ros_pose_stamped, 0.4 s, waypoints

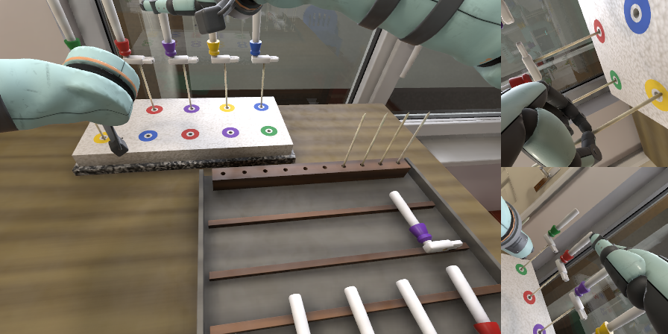R 675 18 242, 34 20 -92, 70 59 39, 25, tips 46 87 63, 22 121 81, 3 129 86. L 718 221 132, 31 82 -48, -93 36 0, 0, tips 14 -32 90, 16 -44 92, 6 -37 56. Base. Head -9 23. Camera 290 -14 375, 69 -14 -71, -14 -99 6
right_pose: {position: {x: 0.6750, y: 0.0179, z: 0.2421}, orientation: {x: 0.419, y: 0.886, z: 0.166, w: 0.113}}
right_gripper: {position: 0.0250}
right_thumb: {thumb_x: 0.0464, thumb_y: 0.0872, thumb_z: 0.0625}
right_index: {index_x: 0.0221, index_y: 0.1210, index_z: 0.0812}
right_middle: {middle_x: 0.0032, middle_y: 0.1285, middle_z: 0.0861}
left_pose: {position: {x: 0.7181, y: 0.2213, z: 0.1318}, orientation: {x: -0.487, y: 0.710, z: 0.289, w: 0.419}}
left_gripper: {position: 0.0000}
left_thumb: {thumb_x: 0.0143, thumb_y: -0.0317, thumb_z: 0.0904}
left_index: {index_x: 0.0159, index_y: -0.0438, index_z: 0.0919}
left_middle: {middle_x: 0.0057, middle_y: -0.0368, middle_z: 0.0561}
base: {forward: 0.0000, left: 0.0000, turn_left: 0.000}
head: {pan: -0.150, tilt: 0.398}

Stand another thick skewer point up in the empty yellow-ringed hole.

right_pose: {position: {x: 0.6747, y: 0.0179, z: 0.2422}, orientation: {x: 0.419, y: 0.885, z: 0.167, w: 0.112}}
right_gripper: {position: 0.0249}
right_thumb: {thumb_x: 0.0469, thumb_y: 0.0870, thumb_z: 0.0627}
right_index: {index_x: 0.0220, index_y: 0.1207, index_z: 0.0818}
right_middle: {middle_x: 0.0032, middle_y: 0.1281, middle_z: 0.0867}
left_pose: {position: {x: 0.7182, y: 0.2198, z: 0.1320}, orientation: {x: -0.487, y: 0.710, z: 0.289, w: 0.419}}
left_gripper: {position: 0.0002}
left_thumb: {thumb_x: 0.0145, thumb_y: -0.0337, thumb_z: 0.0894}
left_index: {index_x: 0.0163, index_y: -0.0411, index_z: 0.0904}
left_middle: {middle_x: 0.0057, middle_y: -0.0368, middle_z: 0.0558}
